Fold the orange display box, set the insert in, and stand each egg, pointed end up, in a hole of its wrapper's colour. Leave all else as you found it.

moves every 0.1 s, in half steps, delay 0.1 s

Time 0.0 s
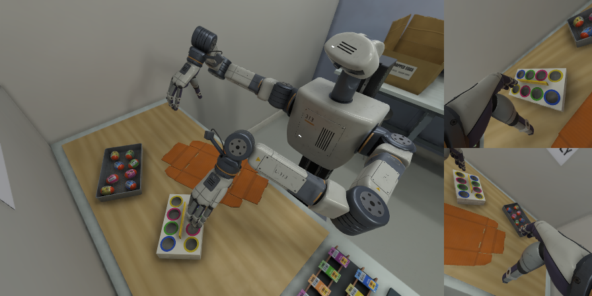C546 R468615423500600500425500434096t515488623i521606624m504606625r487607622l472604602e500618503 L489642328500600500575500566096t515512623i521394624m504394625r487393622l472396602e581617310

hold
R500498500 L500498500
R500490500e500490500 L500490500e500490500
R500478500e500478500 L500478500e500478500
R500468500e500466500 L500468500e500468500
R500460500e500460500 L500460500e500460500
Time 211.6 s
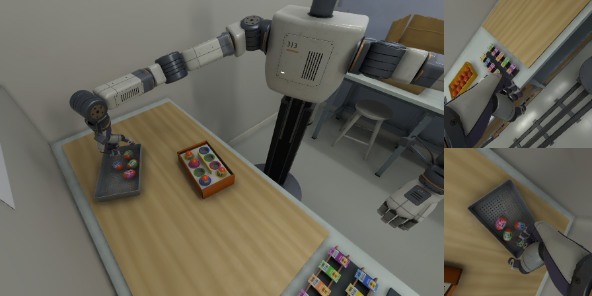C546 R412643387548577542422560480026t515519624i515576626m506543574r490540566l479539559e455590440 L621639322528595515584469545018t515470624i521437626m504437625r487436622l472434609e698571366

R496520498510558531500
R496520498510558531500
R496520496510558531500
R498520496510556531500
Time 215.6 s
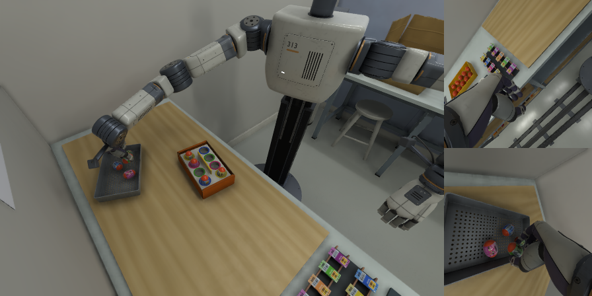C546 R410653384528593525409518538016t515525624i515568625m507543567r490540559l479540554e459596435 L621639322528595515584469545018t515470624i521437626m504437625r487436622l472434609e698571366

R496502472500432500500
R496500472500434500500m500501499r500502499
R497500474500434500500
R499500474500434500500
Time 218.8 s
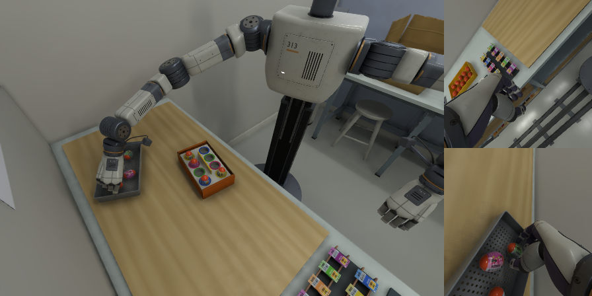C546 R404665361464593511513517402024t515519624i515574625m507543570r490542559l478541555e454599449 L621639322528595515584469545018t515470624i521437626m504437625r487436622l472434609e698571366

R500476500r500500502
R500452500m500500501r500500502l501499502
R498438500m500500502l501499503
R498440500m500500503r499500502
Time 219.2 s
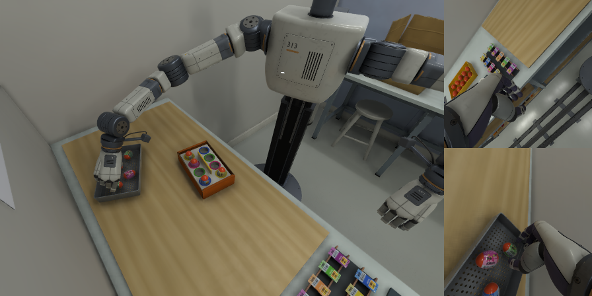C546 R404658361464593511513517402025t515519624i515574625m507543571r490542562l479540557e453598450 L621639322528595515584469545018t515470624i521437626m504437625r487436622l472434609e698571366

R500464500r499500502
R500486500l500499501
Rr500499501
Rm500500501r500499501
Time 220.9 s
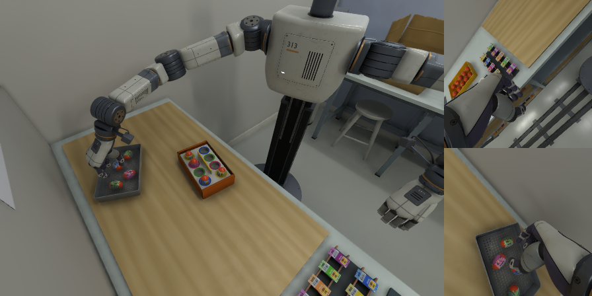C546 R407647366509597521431522431025t515519624i515574625m507543574r490540566l479539559e452592449 L621639322528595515584469545018t515470624i521437626m504437625r487436622l472434609e698571366

R503494514493562488500
R505500516490562495500
R507504516488562501500
R509508516486562505500
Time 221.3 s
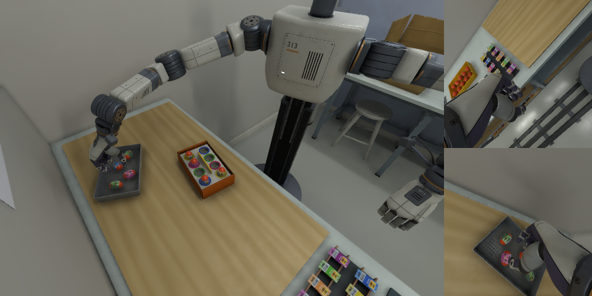C546 R408646369523597508409524466025t515519624i515574625m507543574r490540566l479539559e452592450 L621639322528595515584469545018t515470624i521437626m504437625r487436622l472434609e698571366

R509510514484564507500
R509510514484564509500e499510518
R509510516484564509500
R509510516484562507500
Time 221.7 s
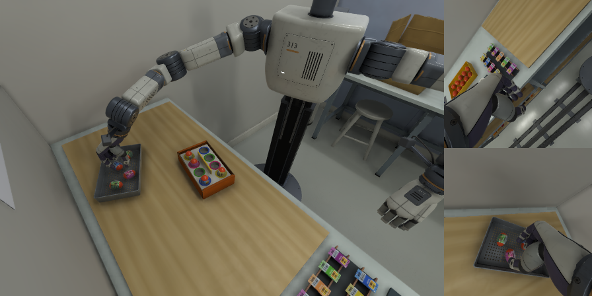C546 R410648371516598488402517508025t515519624i515574625m507543574r490540566l479539559e451595455 L621639322528595515584469545018t515470624i521437626m504437625r487436622l472434609e698571366

R511510513484562507500
R513510511484564507500
R513510511484562509500
R511512511486560509500
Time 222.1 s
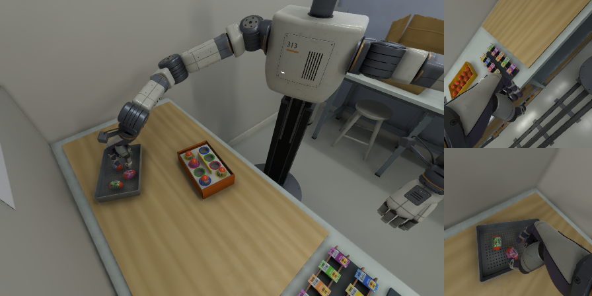C546 R412650373501596472414515548025t515519624i515574625m507543574r490540566l479539559e452599456 L621639322528595515584469545018t515470624i521437626m504437625r487436622l472434609e698571366

R511510509486554507500
R508508508488544505500e507510488
R504504506492528502500
R502502502498514502500
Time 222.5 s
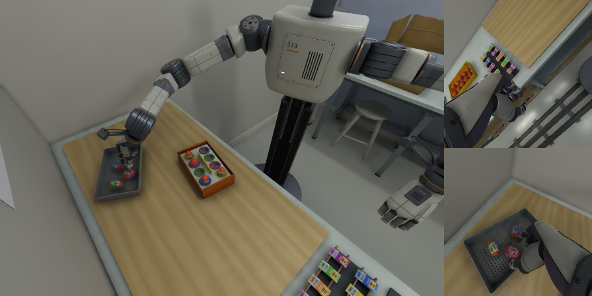C546 R413652375486593466435517574025t515519624i515574625m507543574r490540566l479539559e455603453 L621639322528595515584469545018t515470624i521437626m504437625r487436622l472434609e698571366

hold
hold
hold
R500516502
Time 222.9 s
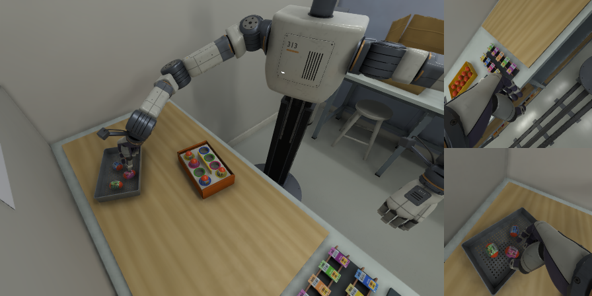C546 R413652375484593466438517576025t515519624i515574625m507543574r490540566l479539559e455603452 L621639322528595515584469545018t515470624i521437626m504437625r487436622l472434609e698571366

R502532502
R502542502
R502544502
R502542502498500500500
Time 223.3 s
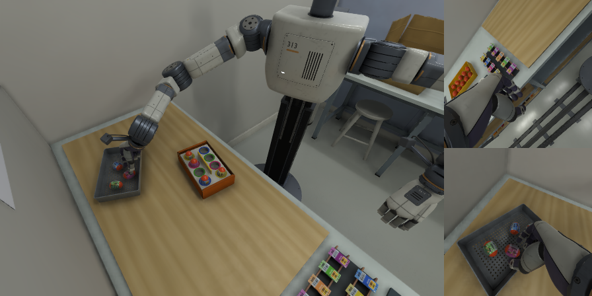C546 R413658375484593466438517576025t515519624i515574625m507543574r490540566l479539559e456605452 L621639322528595515584469545018t515470624i521437626m504437625r487436622l472434609e698571366

R502538502t500506500i500495500
R502524502t500502500i500498500
Rt501506499i501494499m500500498r500501498l500501499
Rt500504500i500496500m499500500r500500501l500500501
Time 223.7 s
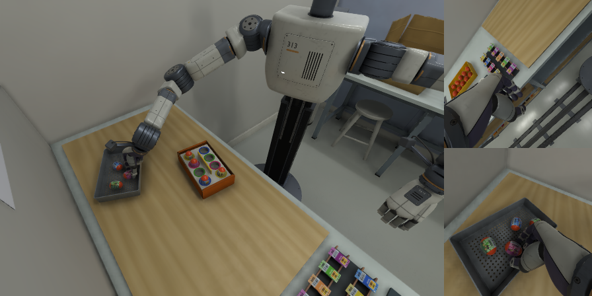C546 R414665376484592466438518576020t515522624i515572625m507543574r490540566l479539559e457608453 L621639322528595515584469545018t515470624i521437626m504437625r487436622l472434609e698571366

Rr500500501l500500501
Rt500498501i500502501m500500501
Rt500502499i500497499r500500499l501500499
Rt500505499i501495499m500500497r500500497l501500497
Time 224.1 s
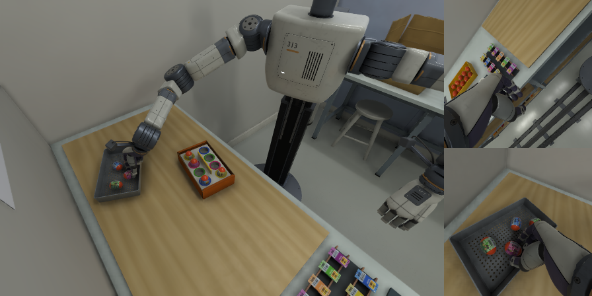C546 R414665376484592465438518576018t515524625i515570626m506543574r490540566l478539560e457608453 L621639322528595515584469545018t515470624i521437626m504437625r487436622l472434609e698571366

Rt500508498i500492498
Rt500507499m500500497r500500497l501500497
R500494500m500500497r500500497l501501497
R500464500i501494499m500500497
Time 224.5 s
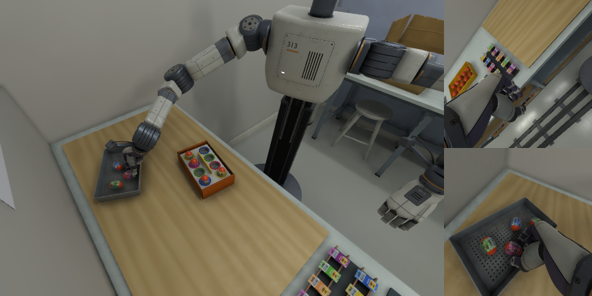C546 R414665376484592466438518576015t515526624i515568625m506543571r490540563l479539556e457608453 L621639322528595515584469545018t515470624i521437626m504437625r487436622l472434609e698571366

R502432500502498500500m500500497r500500497l500500498e484470507
R510426499504488506500m500500497r500501497l500500498
R522440501507474512500
R536464502511460517500
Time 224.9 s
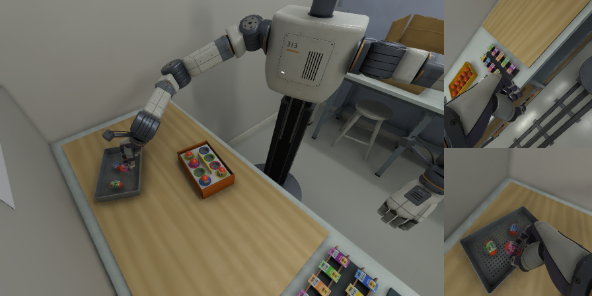C546 R415652376483593466433514573015t515526624i515568625m506543567r490540559l479540554e455604454 L621639322528595515584469545018t515470624i521437626m504437625r487436622l472434609e698571366

R542478504513450521500m500501498r500501499l500501499
R550488503515444523500
R550488501515442523500
R550488501515442525500e488482539
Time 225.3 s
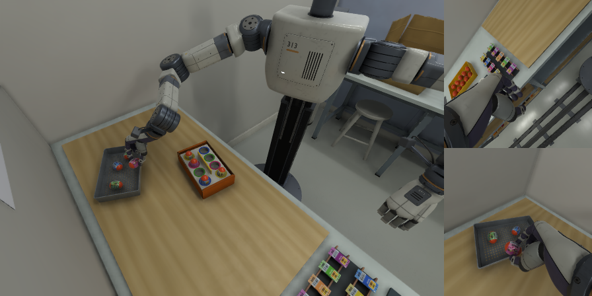C546 R424648376481593469410496544016t515526624i515568625m506544565r490541558l478541552e452602462 L621639322528595515584469545018t515470624i521437626m504437625r487436622l472434609e698571366

R550488503515442525500e488478539
R550488503515442525500
R550488501515442523500
R550490503515440523500
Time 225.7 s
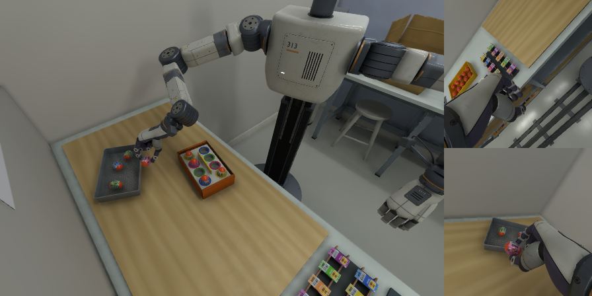C546 R435645377476593471403476502016t515526624i515568625m506544565r490541558l478541552e450598470 L621639322528595515584469545018t515470624i521437626m504437625r487436622l472434609e698571366

R550490503515442523500
R550490503515442525500
R552488503515442525500e496476534
R550488503515442525500e496472534
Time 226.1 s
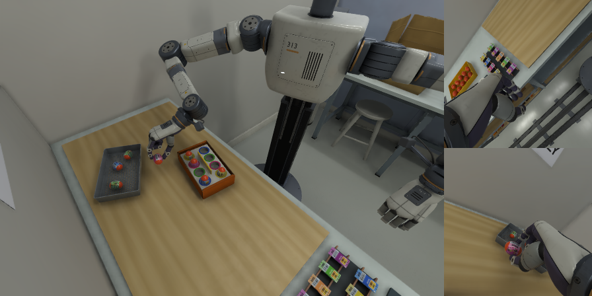C546 R445643377472591471417462459016t515526624i515568625m506544565r490541558l478541552e449595478 L621639322528595515584469545018t515470624i521437626m504437625r487436622l472434609e698571366

R550488503513444525500e496472534
R550494505512444529500
R550498505508446534500
R548504505504450538500
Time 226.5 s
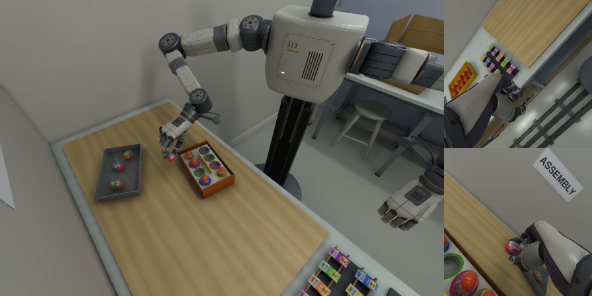C546 R456641378466588467450453427016t515526624i515568625m506544565r490541558l478541552e449589485 L621639322528595515584469545018t515470624i521437626m504437625r487436622l472434609e698571366

R548506505500452540500
R548508507498452542500
R546506507499452544500
R546508507499452544500
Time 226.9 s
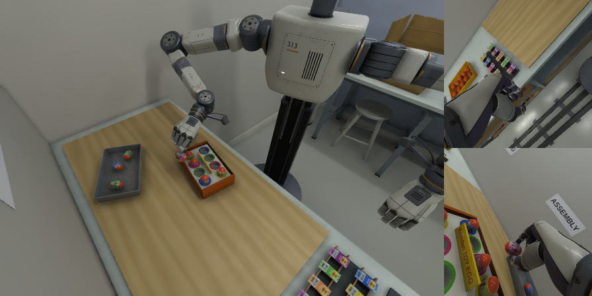C546 R465641379455576454493445417016t515526624i515568625m506544565r490541558l478541552e450589490 L621639322528595515584469545018t515470624i521437626m504437625r487436622l472434609e698571366

R546508507500452542500
R545508507500452542500
R544506505498450542500
R544506505498452542500
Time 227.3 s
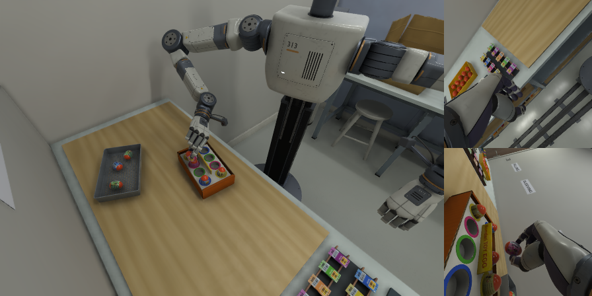C546 R475642380452561437538450422016t515526624i515568625m506544565r490541558l478541552e451589494 L621639322528595515584469545018t515470624i521437626m504437625r487436622l472434609e698571366

R545508507501452544500e498488506
R543508508501452544500
R540504506498450542500
R542504506498450542500
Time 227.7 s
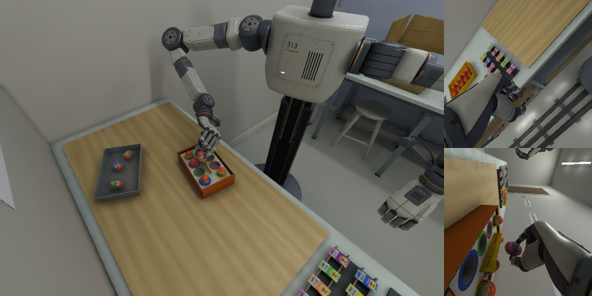C546 R484643381460547421576469443016t515526624i515568625m506544565r490541558l478541552e451587496 L621639322528595515584469545018t515470624i521437626m504437625r487436622l472434609e698571366

R542506504500452542500
R536510502500458538500
R528516502500466530500
R518528503499478520500
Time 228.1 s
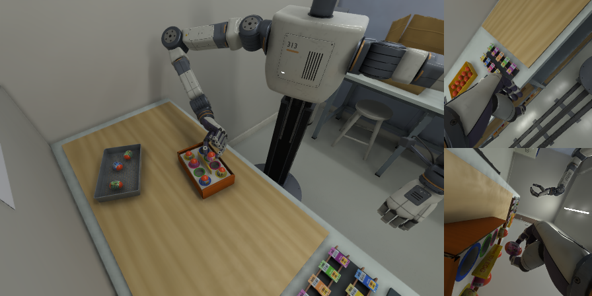C546 R493644381475537411595494471016t515526624i515568625m506544565r490541558l478541552e451586496 L621639322528595515584469545018t515470624i521437626m504437625r487436622l472434609e698571366

R510536499
R504542500500496502500
R502540500
R500526500
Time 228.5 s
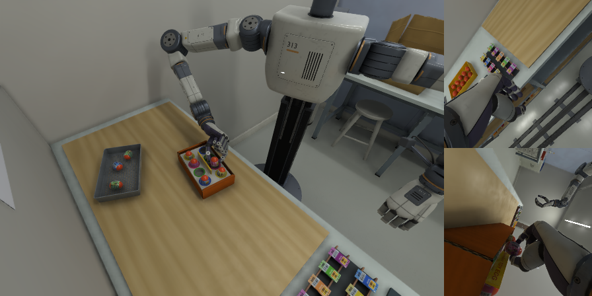C546 R495652381479535409598500478016t515526624i515568625m506544565r490541558l478541552e450588492 L621639322528595515584469545018t515470624i521437626m504437625r487436622l472434609e698571366

hold
hold
hold
hold
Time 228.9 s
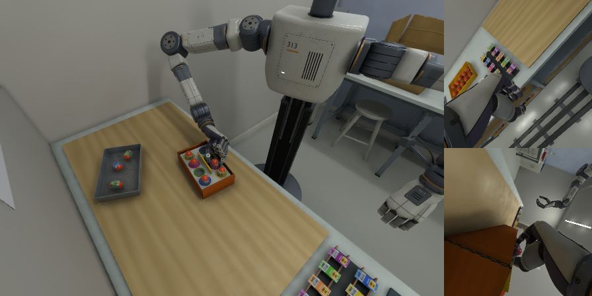C546 R495654381480535409598500478016t515526624i515568625m506544565r490541558l478541552e450589490 L621639322528595515584469545018t515470624i521437626m504437625r487436622l472434609e698571366

hold
Rt501506499r500501499
Rt500503500i500497500
Rt500499500i500501500r500499500
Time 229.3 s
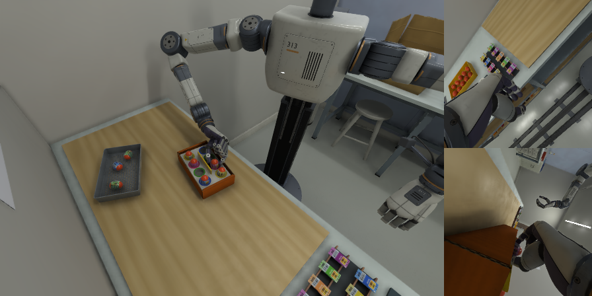C546 R495654381480535409598500478016t515526624i515568625m506544565r490542558l478541552e450589490 L621639322528595515584469545018t515470624i521437626m504437625r487436622l472434609e698571366

Rt500498500i500502500r500499501
Rt500496500i500504500
Rt500496500i500504500
Rt500496500m500500502r500500502l500500502
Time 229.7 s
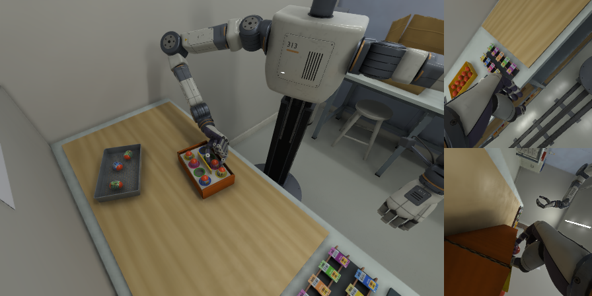C546 R495654381479535409598500478020t515523624i515572625m506544564r490541558l478541552e450589490 L621639322528595515584469545018t515470624i521437626m504437625r487436622l472434609e698571366

Rt500497500i500502500m500499506r500500503l501498503
Rm500500506r500500504l500499505
Rm500500506r500500504
Rt500499500m500500504l500500503
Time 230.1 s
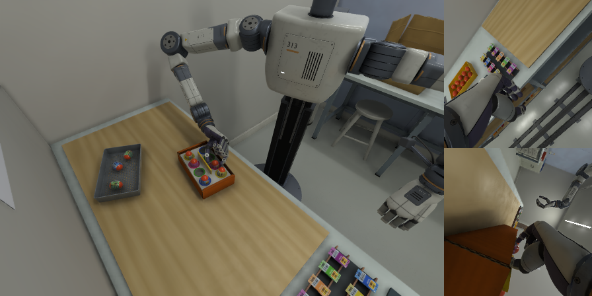C546 R495654381479535409598500478024t515520624i515574625m506544570r490541562l478539556e450589490 L621639322528595515584469545018t515470624i521437626m504437625r487436622l472434609e698571366

R500482500m500500503r500500502
R498452498500502500500m500500502r500500502l501500502
R480442495502508498500
R457454490504518498500r500499501
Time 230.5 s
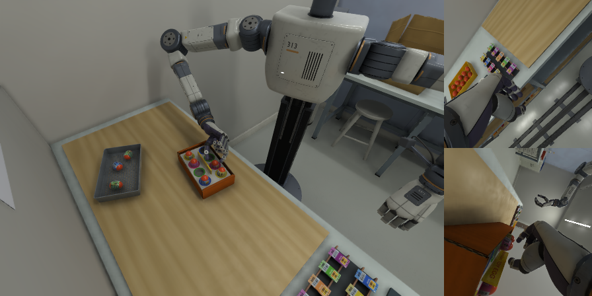C546 R494648381478535409597499477025t515519624i515574625m506544574r490541565l479539559e450588492 L621639322528595515584469545018t515470624i521437626m504437625r487436622l472434609e698571366

R433478486506526496500r500499501
R419498483506532494500
R411506479506536494500
R400510474506542492500
